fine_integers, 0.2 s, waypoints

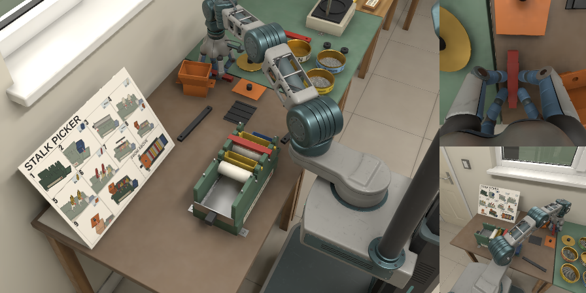R 675 -305 24, 0 0 -100, 71 70 0, 33, tips 0 -26 157, 27 0 157, 0 26 158, -26 0 158. Camera 43 846 1115, 31 -58 -75, -88 -47 0
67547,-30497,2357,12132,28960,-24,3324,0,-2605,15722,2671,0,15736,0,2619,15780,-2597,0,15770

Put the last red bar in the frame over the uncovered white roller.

67490,-30544,2384,12134,28964,-26,1531,0,-1005,14922,256,0,14448,0,19,14380,-66,0,14359
